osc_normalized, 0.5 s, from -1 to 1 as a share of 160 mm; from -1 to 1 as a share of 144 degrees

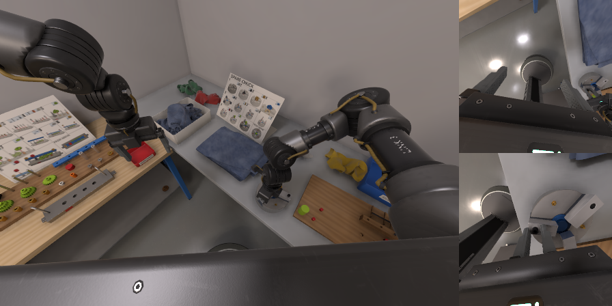R 364 -173 109, 0 -1 -100, 76 -65 0, 21. L 431 238 369, 0 0 -100, 22 -97 0, 110. Base. Camera 124 -4 759, 60 -3 -80, -6 -100 0

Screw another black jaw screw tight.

[0.000, 0.003, 0.003, 0.000, 0.003, 0.444, 0.62, 0.000, 0.000, 0.000, 0.000, 0.000, 0.000, -1.00, 0.000, 0.000, 0.000]
